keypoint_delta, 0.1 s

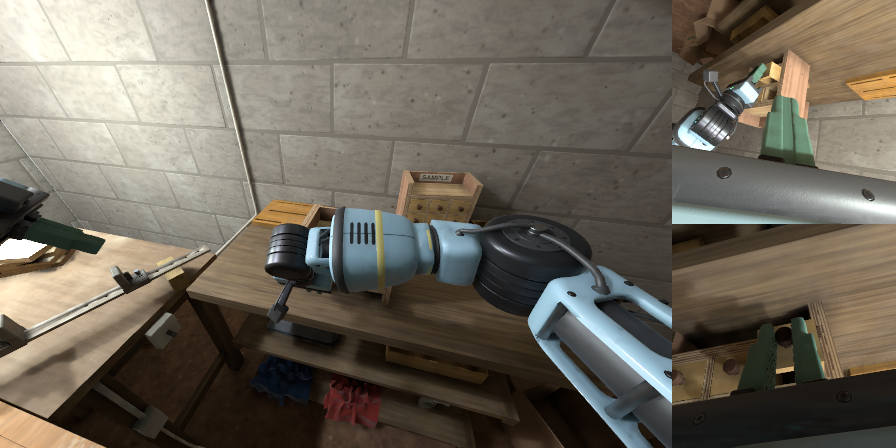R -51 424 350, 10 91 41, -97 0 22, 15. L -380 224 269, 65 71 27, -38 0 92, 0. Base. Head -1 35. Camera 1329, 0 57 82, 100 0 0

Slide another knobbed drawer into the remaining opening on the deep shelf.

R501500505496500501504500499 L500500500
